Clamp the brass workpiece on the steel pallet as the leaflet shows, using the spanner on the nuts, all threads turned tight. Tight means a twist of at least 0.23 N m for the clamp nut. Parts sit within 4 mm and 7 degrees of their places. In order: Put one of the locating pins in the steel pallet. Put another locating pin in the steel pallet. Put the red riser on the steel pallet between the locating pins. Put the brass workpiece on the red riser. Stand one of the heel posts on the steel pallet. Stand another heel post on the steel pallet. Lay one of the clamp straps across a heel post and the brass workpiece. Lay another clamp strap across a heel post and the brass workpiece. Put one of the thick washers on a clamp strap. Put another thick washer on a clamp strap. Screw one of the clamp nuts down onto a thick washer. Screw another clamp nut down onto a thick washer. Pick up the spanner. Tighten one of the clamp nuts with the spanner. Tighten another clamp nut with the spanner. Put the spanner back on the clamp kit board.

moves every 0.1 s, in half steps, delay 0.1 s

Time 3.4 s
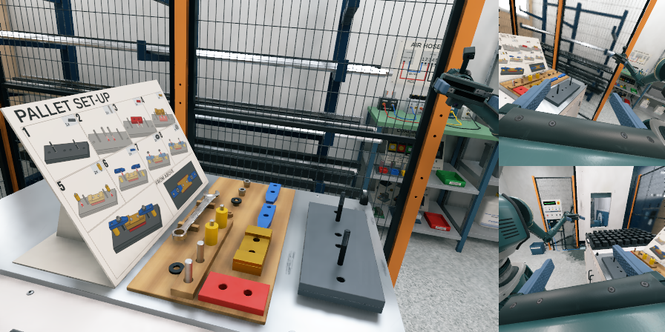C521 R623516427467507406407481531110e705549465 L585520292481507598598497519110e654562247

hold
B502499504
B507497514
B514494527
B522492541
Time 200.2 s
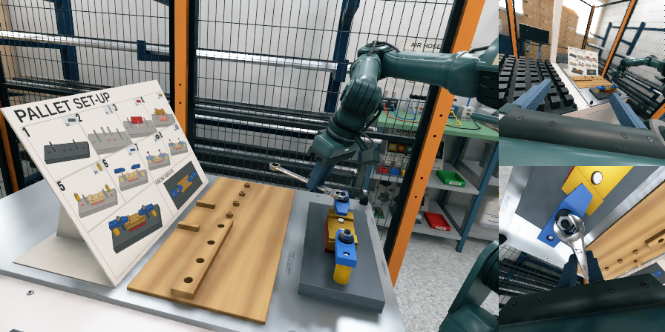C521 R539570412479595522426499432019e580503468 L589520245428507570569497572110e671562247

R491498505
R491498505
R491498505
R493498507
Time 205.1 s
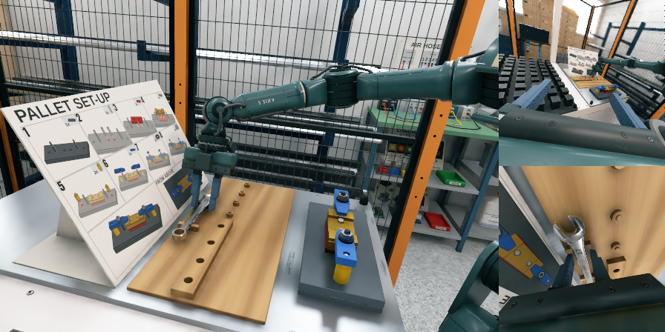C521 R478587408492595469597500475032e554519442 L589520245428507570569497572110e671562247

hold
R500486500
R500470500500500500540
R500448500500500500540
R503432501500502500540
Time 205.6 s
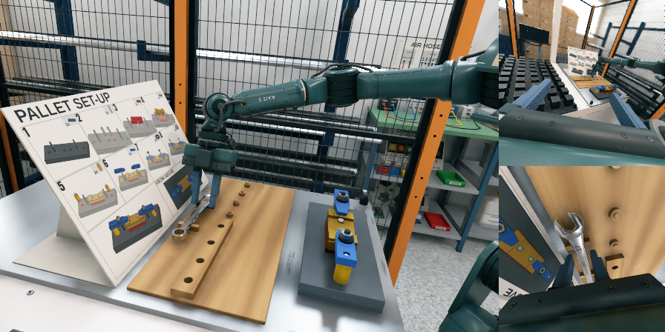C521 R478584407492595468597500475032e554518443 L589520245428507570569497572110e671562247

R516418500500500500540
R534410498500500500540
R558416495500500500540
R576428494500500500540
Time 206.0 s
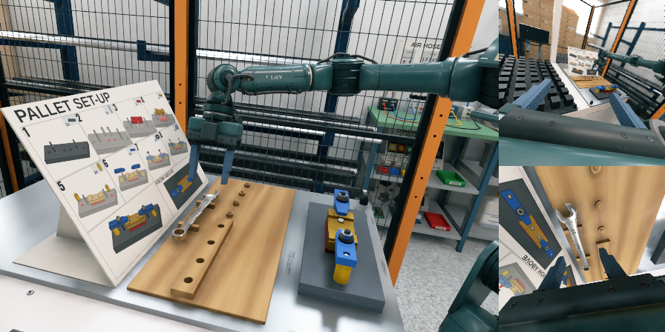C521 R482568407492595469597500475068e557512449 L589520245428507570569497572110e671562247

R579440494499500498534
R574448495
R556462496
R537476496
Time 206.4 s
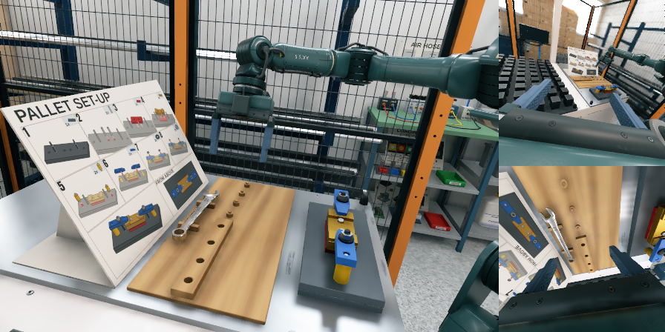C521 R497554406491595469597500474104e568506460 L589520245428507570569497572110e671562247

R521486496
R512492497
R506496499
hold
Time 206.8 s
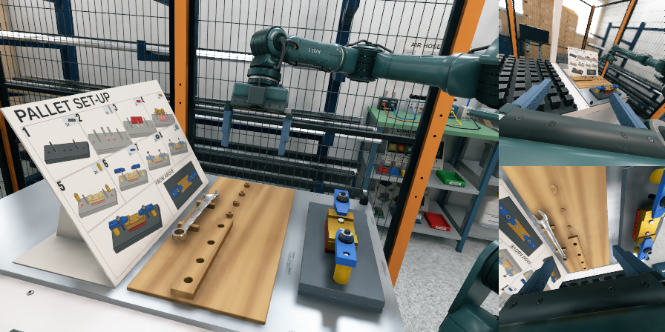C521 R503550406492595469597500474110e571505463 L589520245428507570569497572110e671562247

hold
hold
hold
hold
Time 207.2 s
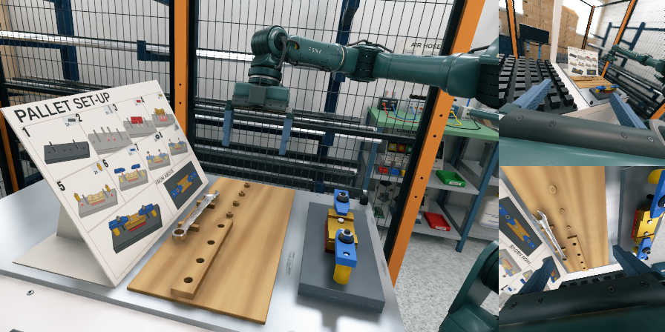C521 R503550406492595468597500475110e571505463 L589520245428507570569497572110e671562247

hold
hold
hold
hold
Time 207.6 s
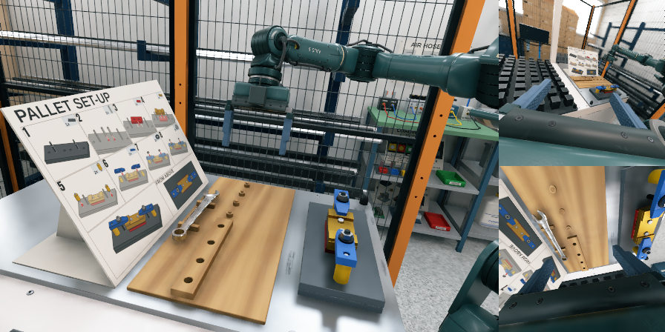C521 R503550406492595468597500475110e571505463 L589520245428507570569497572110e671562247

done
